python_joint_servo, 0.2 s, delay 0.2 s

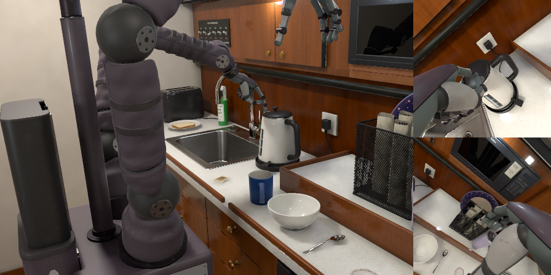R joints 2 -13 30 88 -26 78 22, 434 -226 469, 0 0 -100, 100 0 0, 114, tips 15 -24 137, 21 109 141, 4 109 141, -13 110 136, -28 111 118. L joints 14 6 17 109 -38 34 23, 596 305 185, -2 0 -100, -100 -1 2, 0, tips 34 -89 106, 30 -117 141, 5 -31 67, -9 -30 61, -22 -30 56. Torso joints 525. Camera -158 -970 526, 40 87 -29, 90 -43 -6
right.servo_j([0.037, -0.226, 0.524, 1.530, -0.457, 1.361, 0.377])
right.gripper.move(0.114)
right.move_thumb(0.015, -0.024, 0.137)
right.move_index(0.021, 0.109, 0.141)
right.move_middle(0.004, 0.109, 0.141)
right.move_ring(-0.013, 0.110, 0.136)
right.move_little(-0.028, 0.111, 0.118)
left.servo_j([0.237, 0.111, 0.297, 1.901, -0.665, 0.593, 0.406])
left.gripper.move(0.000)
left.move_thumb(0.034, -0.089, 0.106)
left.move_index(0.030, -0.117, 0.141)
left.move_middle(0.005, -0.031, 0.067)
left.move_ring(-0.009, -0.030, 0.061)
left.move_little(-0.022, -0.030, 0.056)
torso.move(0.525)

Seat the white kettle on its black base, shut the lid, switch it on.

right.servo_j([0.037, -0.227, 0.524, 1.531, -0.457, 1.360, 0.377])
left.servo_j([0.251, 0.194, 0.332, 2.007, -0.758, 0.605, 0.533])
left.move_thumb(0.035, -0.089, 0.106)
left.move_index(0.030, -0.117, 0.140)
left.move_little(-0.022, -0.031, 0.057)
